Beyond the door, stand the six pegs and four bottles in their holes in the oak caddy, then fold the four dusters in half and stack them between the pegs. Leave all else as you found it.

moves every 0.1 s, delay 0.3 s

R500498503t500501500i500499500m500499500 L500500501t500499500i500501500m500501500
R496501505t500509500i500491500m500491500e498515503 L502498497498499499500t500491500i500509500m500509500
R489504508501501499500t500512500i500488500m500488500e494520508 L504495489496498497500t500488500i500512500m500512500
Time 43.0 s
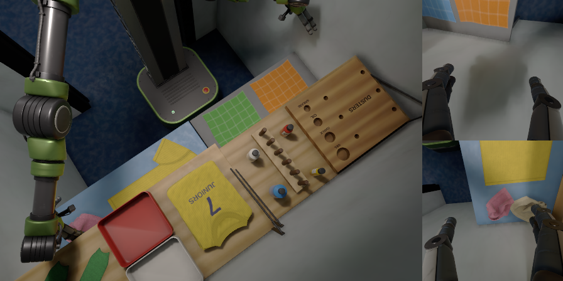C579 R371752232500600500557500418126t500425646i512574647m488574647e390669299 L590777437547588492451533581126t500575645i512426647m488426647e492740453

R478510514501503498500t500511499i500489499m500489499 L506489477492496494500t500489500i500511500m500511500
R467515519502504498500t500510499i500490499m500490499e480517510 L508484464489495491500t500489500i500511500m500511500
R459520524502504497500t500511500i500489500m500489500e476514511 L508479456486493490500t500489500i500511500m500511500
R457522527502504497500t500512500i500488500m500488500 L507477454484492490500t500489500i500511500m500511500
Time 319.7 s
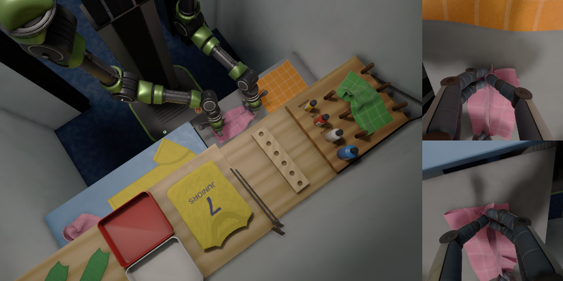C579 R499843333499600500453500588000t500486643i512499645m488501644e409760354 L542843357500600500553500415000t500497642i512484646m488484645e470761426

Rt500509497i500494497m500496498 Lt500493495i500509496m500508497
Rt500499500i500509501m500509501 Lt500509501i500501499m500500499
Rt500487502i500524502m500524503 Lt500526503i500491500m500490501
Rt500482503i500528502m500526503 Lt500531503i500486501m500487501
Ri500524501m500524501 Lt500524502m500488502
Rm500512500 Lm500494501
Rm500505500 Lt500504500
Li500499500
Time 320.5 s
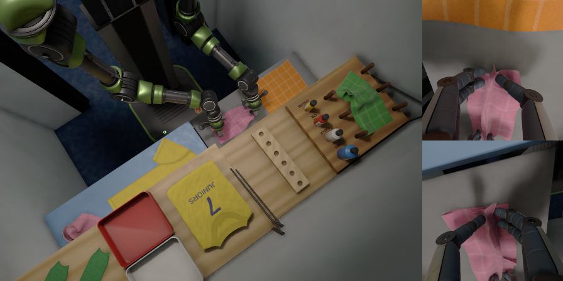C579 R499843333499600500453500588033t500472645i512521647m488523647e409760354 L542843357500600500553500415031t500523645i512475646m488475646e470761426

hold
hold
hold
hold
hold
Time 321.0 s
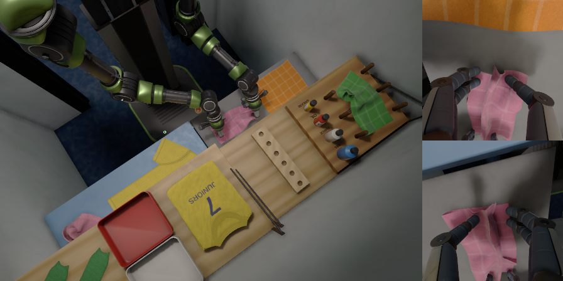C579 R499843333499600500453500588046t500468646i512531647m488531647e409760354 L542843357500600500553500415042t500530645i512471647m488472647e470761426

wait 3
R499496500 L499498500
R497490501 L499496500
R494482500 L499493500
R488473498 L499490501
R481469494500499499500 L499488500
R472470491500498500500 L498488500
R465472489500497500500 L498487499
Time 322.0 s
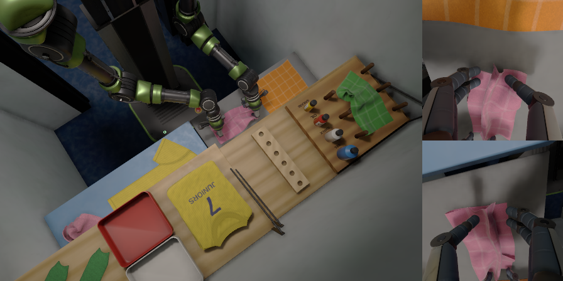C579 R497838333499600500453500588046t500468646i512531647m488531647e406760354 L542841357500600499553500415042t500530645i512471647m488472647e470761426

R462475489500497500500 L497488498501501499500
R460476489500497500500 L497487498
R460476488500497500500 L497488498
R460476488500497500500 L497488497500501500500
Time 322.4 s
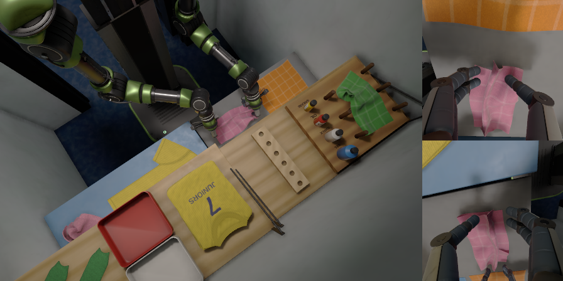C579 R488829330500600500451500587046t500468646i512531647m488531647e394762355 L541838356500600500553500415042t500530645i512471647m488472647e469761427

R460476488500497500500 L497489496
R464478490500497500500 L496490496
R470482492 L497491496500501500500
R479487494 L497494497
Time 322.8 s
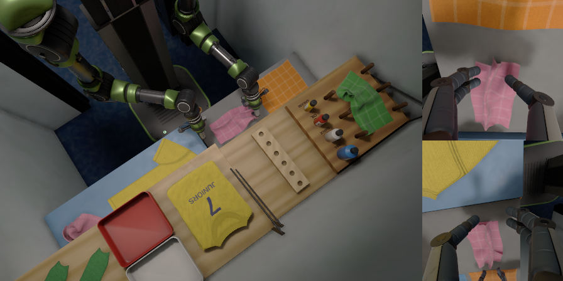C579 R475821325500600500448500585046t500468646i512531647m488531647e381762357 L540834355500600500552500414042t500530645i512471647m488472647e469761428

R488493497
hold
hold
hold
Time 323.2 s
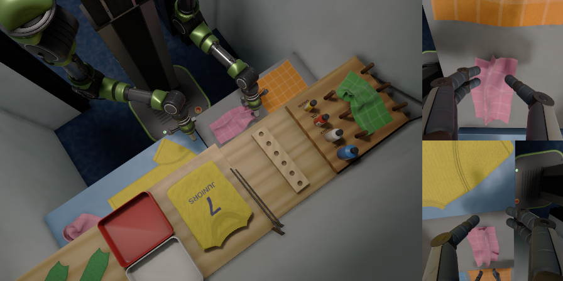C579 R467816323500600500446500584046t500468646i512531647m488531647e373761359 L540832354500600500551500414042t500530645i512471647m488472647e469761428

R499500501500499500500 L499503499
L499507498
L498513495
L498517494
R500499500 L498520494
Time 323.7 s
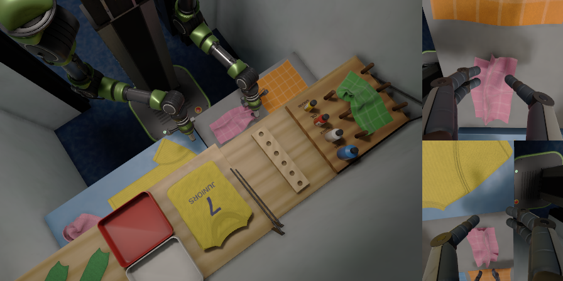C579 R466816323500600500446500584046t500468646i512531647m488531647e373761359 L540833354500600500551500414042t500530645i512471647m488472647e469761427

L499521496499499500500
L499519498
L499515500
L499509500500500500500
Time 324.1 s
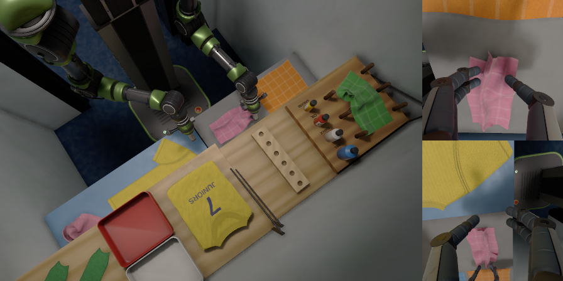C579 R466816323500600500446500584046t500468646i512531647m488531647e373761359 L539839352500600500551500414042t500530645i512471647m488472647e471761426

hold
hold
hold
hold
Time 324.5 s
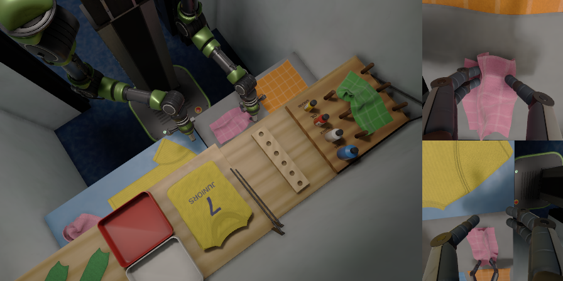C579 R466816323500600500446500584046t500468646i512531647m488531647e373761359 L539843351500600500552500414042t500530645i512471647m488472647e472762425

L500500501
L500502501
L499503501
L499504501
L499504501
L499505501
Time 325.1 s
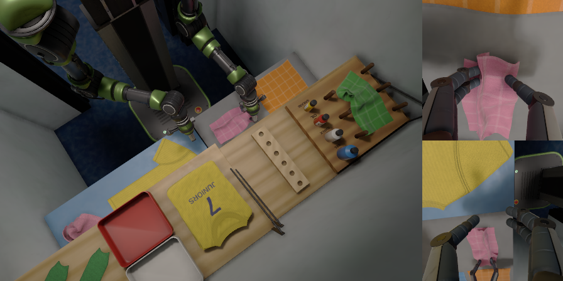C579 R466816323500600500446500584046t500468646i512531647m488531647e373761359 L539844351500600500552500414042t500530645i512471647m488472647e472762425

L499504501
L499503501
Lt500501501
hold
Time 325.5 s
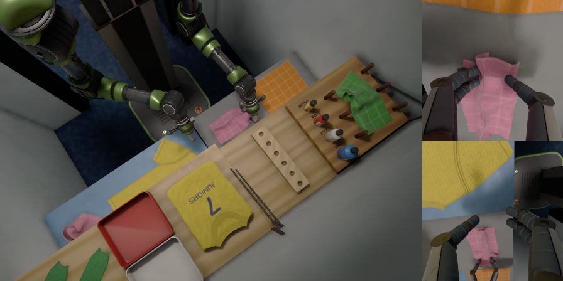C579 R466816323500600500446500584046t500468646i512531647m488531647e373761359 L539844351501600499552499414041t500530645i512471647m488471647e472762425

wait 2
Lt500496501i500505500m500505500
Lt500496500
Lt500495500i500505500m500506500
Lt500495500i500505500m500505500
L498504502t500499500i500505500m500505500
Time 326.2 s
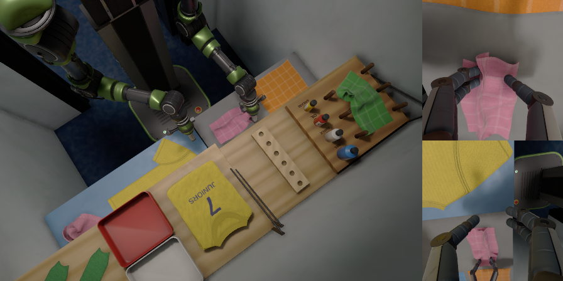C579 R466816323500600500446500584046t500468646i512531647m488531647e373761359 L539844351501600499552499414037t500528646i512474647m488474647e472762425

Li500505500m500506500
Li500505500m500506500
Li500505500m500506500
Li500505500m500506500
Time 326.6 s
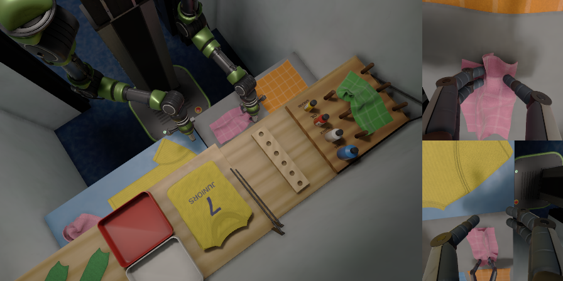C579 R466816323500600500446500584046t500468646i512531647m488531647e373761359 L540844351501600499552499414031t500527645i512479647m488479647e472762425

Lt500499500i500505500m500506499
Lt500499500i500505500m500507499
Lt500499500i500505500m500502499
Li500505500m500499500
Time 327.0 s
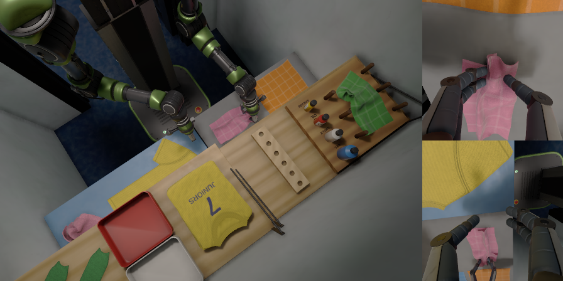C579 R466816323500600500446500584046t500468646i512531647m488531647e373761359 L539844351501600499552499414027t500528646i512485647m488484647e472762425

Li500506500
Li500506499
Lt500497499i500504498m500502499
Lt500490497i500508496m500508497
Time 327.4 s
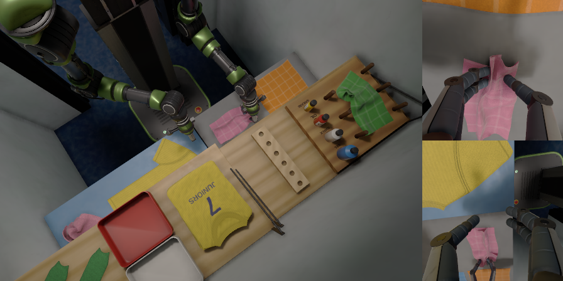C579 R466816323500600500446500584046t500468646i512531647m488531647e373761359 L539844351501600499552499414024t500528645i512488647m488486647e472762425

Lt500484495i500511495m500512495
Lt500483495i500510496m500511496
Li500507497m500508497
L498502502t500491498i500506498m500506499
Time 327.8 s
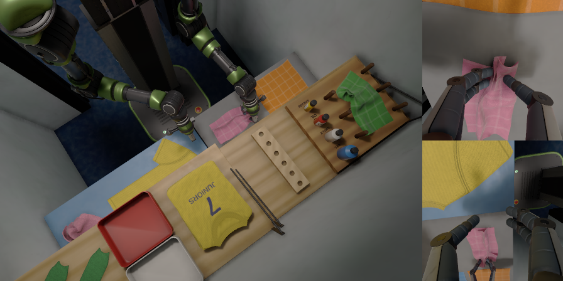C579 R466816323500600500446500584046t500468646i512531647m488531647e373761359 L540844351501600499552499414011t500522643i512496644m488492644e472762425

L499503502
Li500507498m500506499
L498504502t500490497i500508497m500507497
Lm500507497
hold
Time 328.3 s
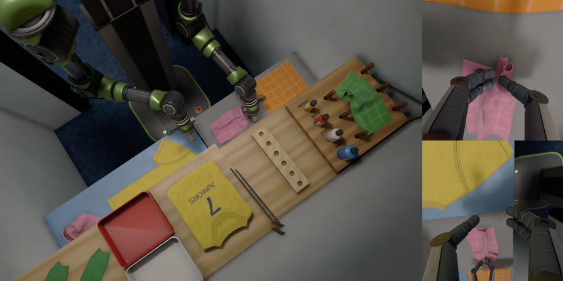C579 R466816323500600500446500584046t500468646i512531647m488531647e373761359 L540844351501600499552499414001t500516642i512499644m488497644e473762425

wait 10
L499499501t500491497i500505497m500504498
L499498502501500502500t500498500i500494501m500495501
L498496503t500505502i500482502m500484502
L498494503501500501500t500508503i500479503m500481503
L497494503t500509503m500485502
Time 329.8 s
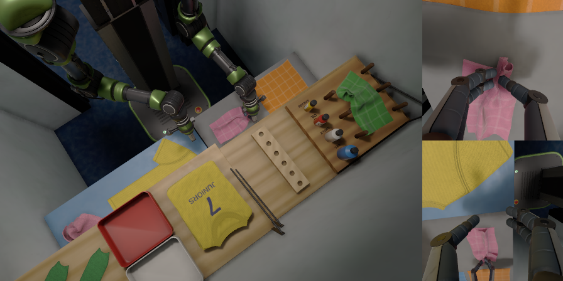C579 R466816323500600500446500584046t500468646i512531647m488531647e373761359 L539844351500600500552500414002t500516643i512498644m488496644e473762425

L498495503t500506502
L497498504t500502500
L497499505t500499500
L495499507
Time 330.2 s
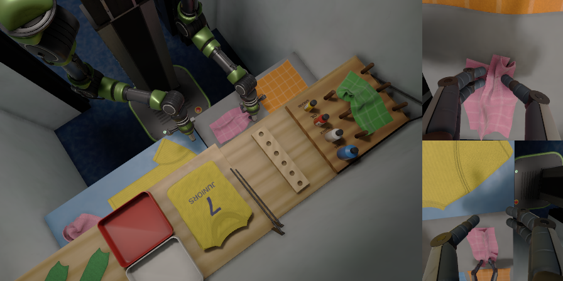C579 R466816323500600500446500584046t500468646i512531647m488531647e373761359 L539842352499600501552501414030t500525646i512478647m488478647e472762425

L494499509t500499500
L491499512
L490498515
L488497517
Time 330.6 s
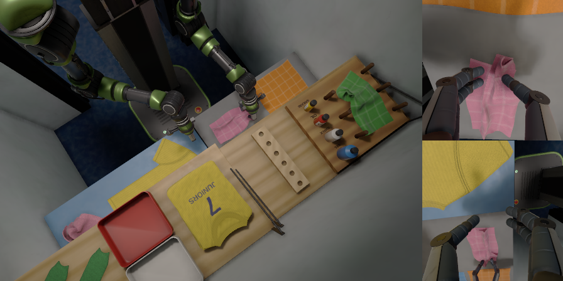C579 R466816323500600500446500584046t500468646i512531647m488531647e373761359 L538842354499600501552501414030t500524646i512477647m488477647e470761427

L488496517
L489494515
L491490513
L494487510
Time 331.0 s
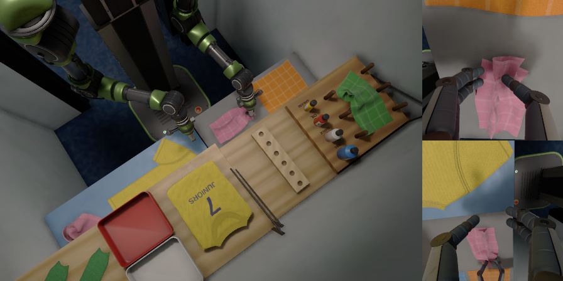C579 R466816323500600500446500584046t500468646i512531647m488531647e373761359 L534842359499600501552501414030t500524646i512477647m488477647e466760431

L496484506
L500484501
L503484497
L506486492
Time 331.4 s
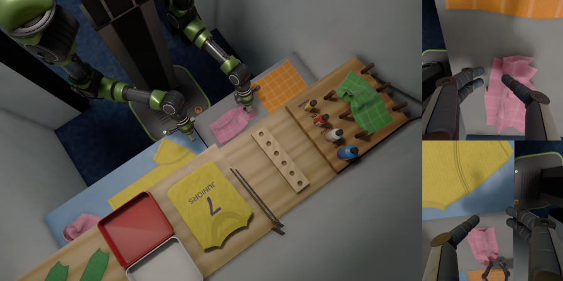C579 R466816323500600500446500584046t500468646i512531647m488531647e373761359 L532838362499600500552501414030t500524646i512477647m488477647e462759434

L509487489
L510488487
L512488486
L512488485
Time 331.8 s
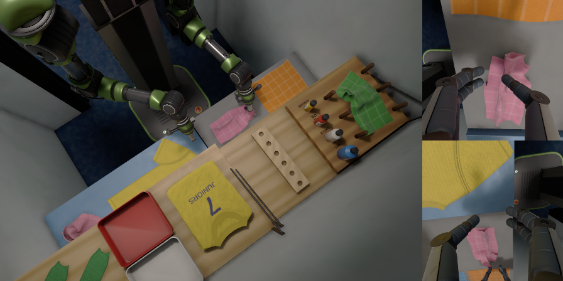C579 R466816323500600500446500584046t500468646i512531647m488531647e373761359 L533833360499600501552501414030t500524646i512477647m488477647e463760433

L511489485
L509490487
L507492491
hold
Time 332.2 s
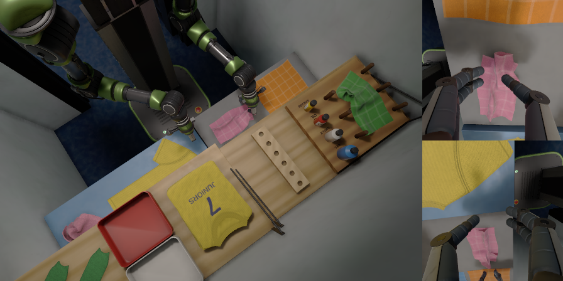C579 R466816323500600500446500584046t500468646i512531647m488531647e373761359 L538829355499600501552501414030t500524646i512477647m488477647e467761429

L502497498
hold
hold
hold
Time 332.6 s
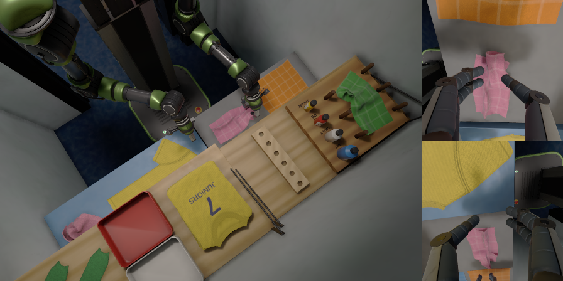C579 R466816323500600500446500584046t500468646i512531647m488531647e373761359 L540828353499600501552501414030t500524646i512477647m488477647e469761427

R504502502t500505500i500496500m500495500 L499500501
R510505503t500504499i500497499m500497499 L499501501
R519509506t500509498i500493499m500493499 L499502502
R525512507t500502500i500499500m500498500 L499503503
R530513508t500507498i500495499m500494499 L499504503
R531514508t500498501i500500501m500500501 L499504503
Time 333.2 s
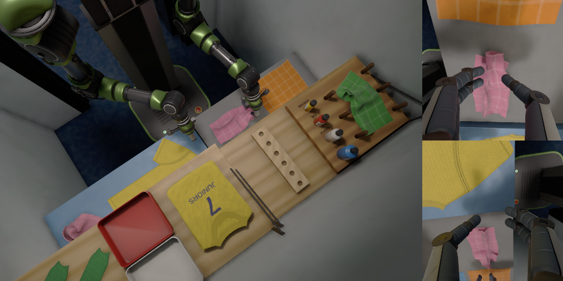C579 R468817323500600500446500584039t500472645i512528646m488528646e376761358 L540828353499600501552501414030t500524646i512477647m488477647e470761427

R532514509 L499504503
R531514509 L499504503
R532514509m500501500 L499504503
R531514508 L499504503499500499500
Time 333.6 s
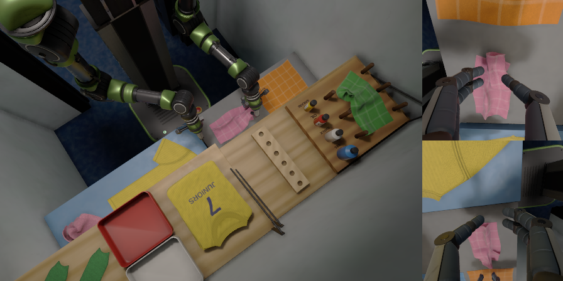C579 R478821326500600500446500584032t500476645i512525646m488525647e385762356 L539829354499600501552501414030t500524646i512477647m488477647e469761428

R530515508499500500500 L499505504
R529517508 L499507504
R526520508 L499511504
R523523507 L498515504
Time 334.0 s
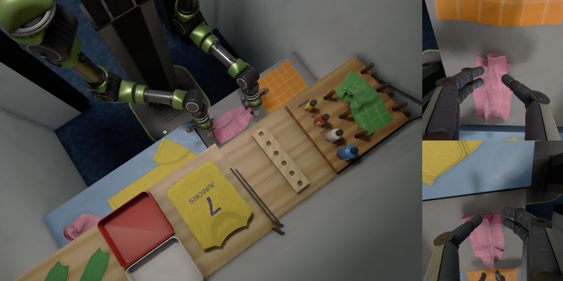C579 R489826328500600500446500584036t500473646i512526647m488526647e395762354 L539831354500600500552500414030t500524646i512477647m488477647e468761428

R517527505 L498520503
R512529504 L498523502
R506527502 L499523501
R502522501 L499519501
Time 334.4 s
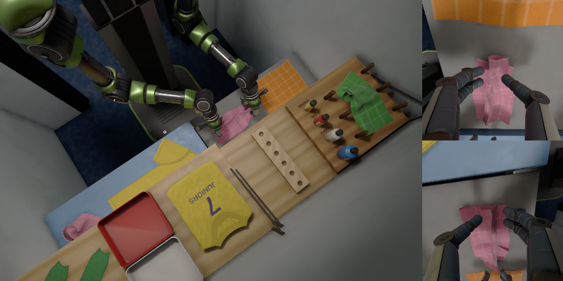C579 R497833331499600499446500584036t500473646i512526647m488526647e405761354 L539835356500600500552500414030t500524646i512477647m488477647e468761428

R500513501 L499512501
hold
R499501501
hold
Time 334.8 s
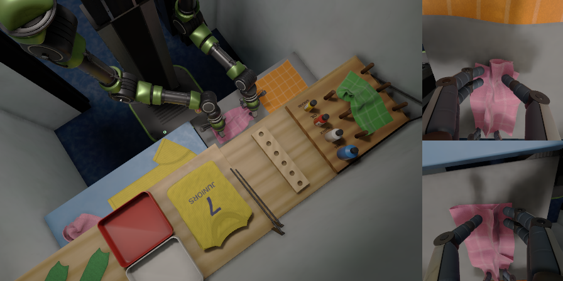C579 R500842331499600499446500584036t500473646i512526647m488526647e409760354 L539842356500600500552500414030t500524646i512477647m488477647e469761427

hold
R499501500t500505500i500494500m500494500 L499501500t500494500i500506500m500505500
R499502500
Rt500505500i500494500m500494500 L499501500t500494500i500506500m500505500
Rt500505500i500494500m500494500 Lt500494500i500506500m500505500
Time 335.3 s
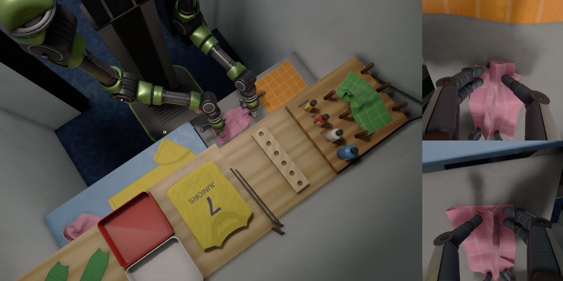C579 R500843332500600499446500584034t500474646i512525647m488525647e409760354 L539843356500600500552500414028t500523646i512478647m488478647e469761427

Rt500505500i500494500m500494500 Lt500494500i500506500m500505500
Rt500506500i500494500m500494500 Lt500494500i500506500m500505500
Rt500506500i500494500m500494500 Lt500494500i500506500m500505500
Rt500506500i500494500m500494500 Lt500494500i500506500m500505500
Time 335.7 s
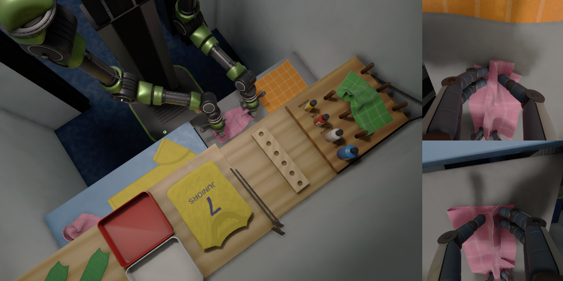C579 R500843332500600499446500584020t500481646i512517647m488517647e409760354 L539843356500600500552500414013t500515646i512486647m488484647e469761427

Rt500506500i500494500m500494500 Lt500494500i500506500m500506500
Rt500506500i500494500m500494500 Lt500494499i500507499m500506499
Rt500506499i500493499m500494499 Lt500493499i500508499m500506500
Rt500507499i500493499m500494499 Lt500498499m500506500
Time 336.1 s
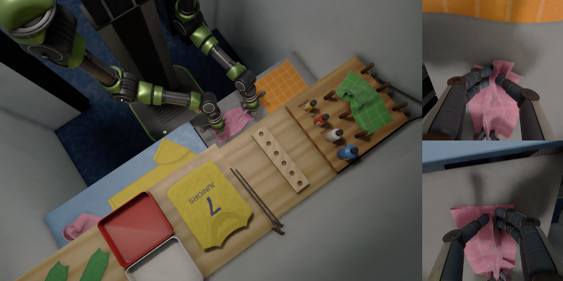C579 R500843332500600499446500584006t500487646i512511647m488510647e409760354 L539843356500600500552500414002t500509646i512491648m488490647e469761427

Rt500506499i500493499m500494499 Lm500507499
Rt500501499 Lt500496498i500505498m500503498
Rt500505498i500495498m500496498 Lt500490496i500508496m500506497
Rt500511495i500491496m500492496 Lt500484493i500512494m500510495
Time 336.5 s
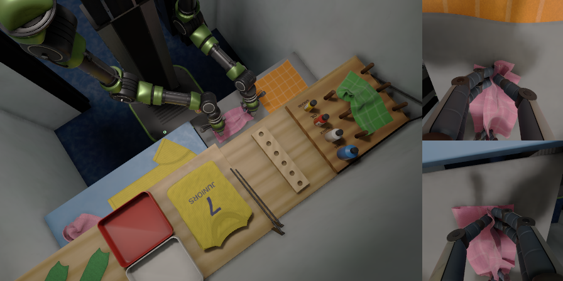C579 R500843332500600499446501584000t500491647i512506648m488506648e409760354 L539843356500600500552500414000t500509647i512495648m488494648e469761427

Rt500517492i500488493m500488494 Lt500481491i500515493m500513494
Rt500518491i500486493m500487494
Li500515493
Ri500487494
R500496499 L500498500
R502492496499500499500 L501495499499501500500
R504486493498500498500 L502489496498501499500
R505481491498500498500 L503484494497500498500
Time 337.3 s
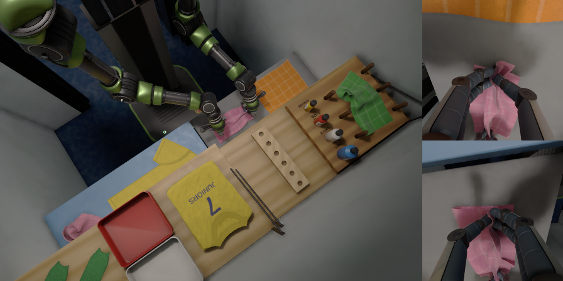C579 R500843332500600499446500584000t500492645i512504647m488505647e409760354 L539843356500600500552500414000t500507646i512495648m488494647e469761427

R506478489497500498500 L504481493497500498500
R507477488497500498500 L505480492497500498500
R509479486496500497500 L506483490497500498500
R510481484496500497500 L508485488496500498500
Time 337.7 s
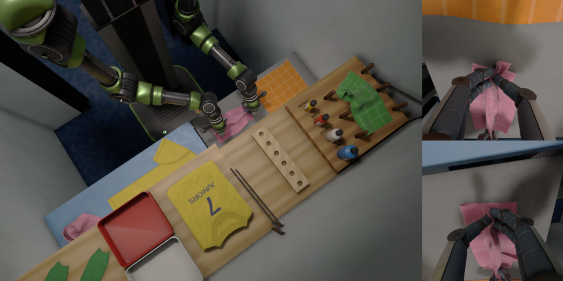C579 R502838329502600497446503584000t500492645i512504647m488505647e408760353 L540839354502600497551497414000t500507646i512495648m488494647e469761427

R511485481495500497500 L510488485496501498500
R512488480495500497500 L512490483496501498500
R513491479495500497500 L513492481497501498500
R514492479495500496500 L512494481497501498500
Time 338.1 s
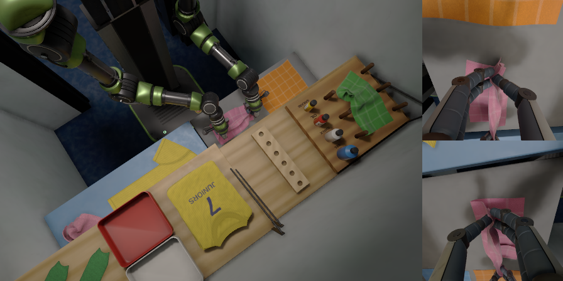C579 R505832324505600493446508584000t500492645i512504647m488505647e409760353 L543834350504600493551492414000t500506646i512495648m488494647e470761427

R514494478495500497500 L512496480497501498500
R514497479496500497500 L512498480497501498500
R513502479496500498500 L512502480
R513506479 L512505481499501499500
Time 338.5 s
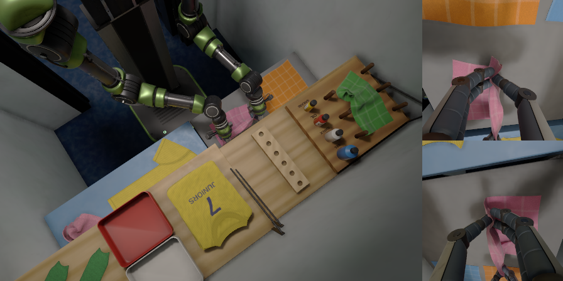C579 R510829316508599488446515583000t500492645i512504647m488505647e412759351 L547832344506599490549488414000t500506646i512495648m488494647e474762423

R513509479498500498500 L512507481
R514510479498500498500 L512508481500501500500
R513512480 L511509481500501500500
R512513481 L511511482
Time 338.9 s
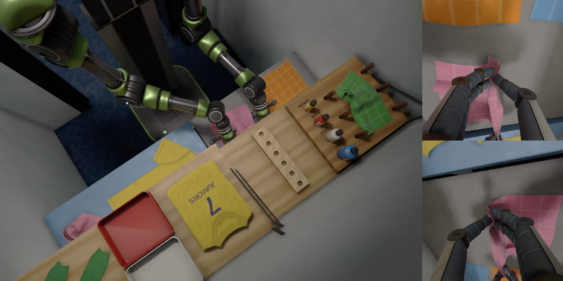C579 R515831309510598484447519582000t500492645i512504647m488505647e418757349 L552833337507599488548487414000t500506646i512495648m488494647e479762418

R511516483 L510512483501501501500
R510517484 L510513483502500501500
R509516486 L508512486
R507513489 L506509488
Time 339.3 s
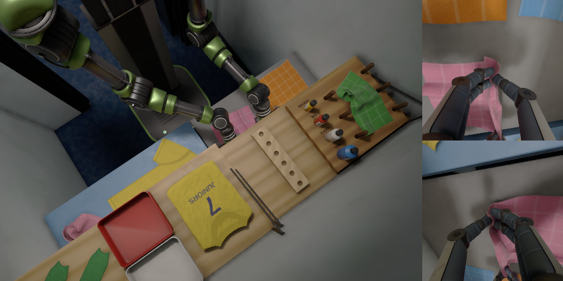C579 R519835303511598483447520582000t500492645i512504647m488505647e425754346 L556837331506599489548487413000t500506646i512495648m488494647e485762412

R504508493 L504505493501500500500
hold
hold
hold
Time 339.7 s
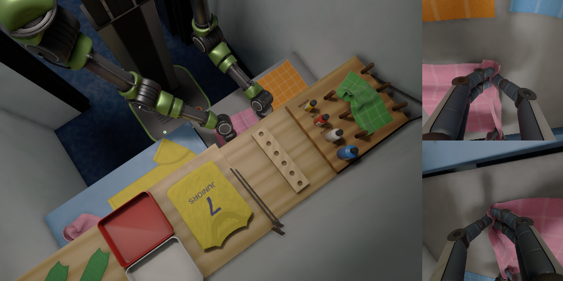C579 R522840299511598483447520582000t500492645i512504647m488505647e432750343 L559841327505599491548489413000t500506646i512495648m488494647e490761407

R498499500
hold
Rt500515493i500489495m500489495 Lt500485492i500513493m500511494
Rt500503497i500500498m500501498 Lt500497496i500502496m500500497
Rt500487500i500516500m500516500 Lt500513499i500486498m500486499
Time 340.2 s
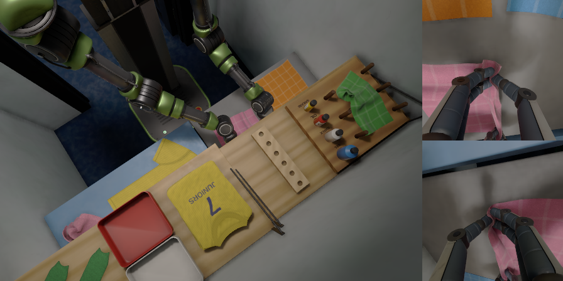C579 R522841298511598483447520582000t500492645i512504647m488505647e432750343 L559841327505599491548490413000t500506646i512495648m488494647e490761406

Rt500479500i500523500m500522500 Lt500521500i500479499m500480500
Rt500479501i500522500m500521501 Lt500521502i500480501m500480501
Rt500489500i500512500m500512500 Lt500512501i500488501m500489501
Lt500504500m500496500
Rm500501500 Li500499500
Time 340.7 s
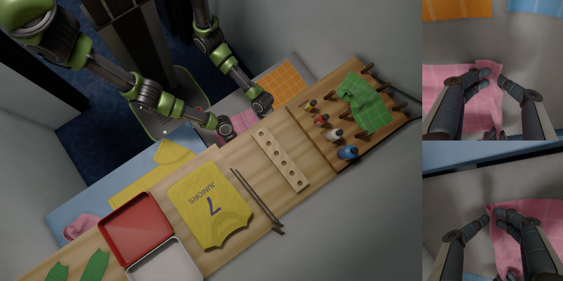C579 R522841298511598483447520582026t500478645i512520647m488520647e432750343 L559841327505599491548490413024t500521645i512480646m488480646e490761406

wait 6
R499497500 L499497500
R499490501 L498493501499500500500
R496483502 L497487502498501499500
R491476505499501499500 L495481505498502499500
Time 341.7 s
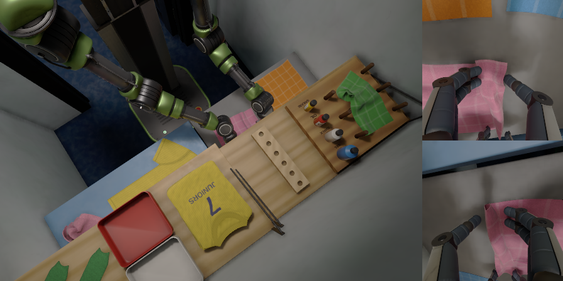C579 R522841298511598483447520582040t500471645i512528647m488528647e432750343 L559841327505599491548490413038t500528645i512473647m488473647e490761407

R484474509499502499500 L493477508498502498500
R476476513499503499500 L490476512498502499500
R470479515499504499500 L488478515498503499500
R466482516498504499500 L486480518499503500500
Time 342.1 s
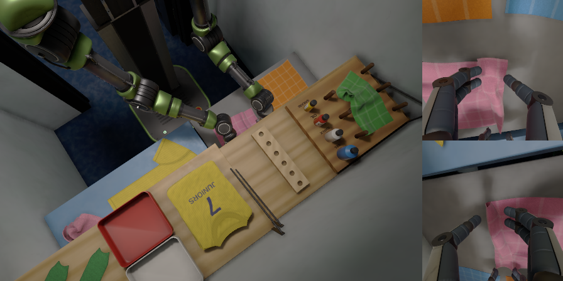C579 R520834299512598482448521582040t500471645i512528647m488528647e426754345 L558836328506599489546488412038t500528645i512473647m488473647e488761409

R465483516498505500500 L486482520500503500500
R464485516498506500500 L485486522502503501500
R463486515498508500500 L485488523503503501500
R462488514498510499500 L485491525504503502500
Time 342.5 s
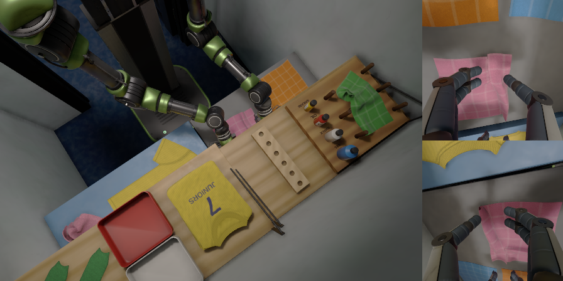C579 R510828304512597480452523584040t500471645i512528647m488528647e413759350 L554829333506599487544486411038t500528645i512473647m488473647e482762416

R461488512498513499500 L486494526505502502500
R461489511498514499500 L486496527505502502500
R463490511498514500500 L487497526505502502500
R469492509498511500500 L489497522504502502500
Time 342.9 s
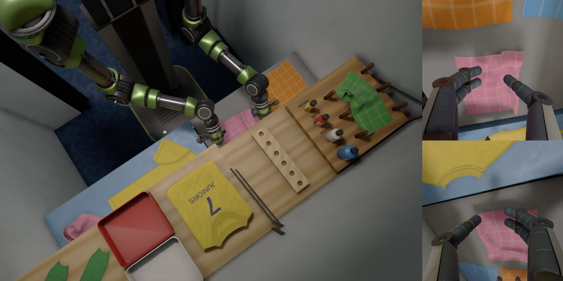C579 R498824309511597477461526588040t500471645i512528647m488528647e401761353 L549826341504600491541490409038t500528645i512473647m488473647e476762421

R477494507499509500500 L492498516503501502500
R486496504 L495499510502501501500
R494498502
hold
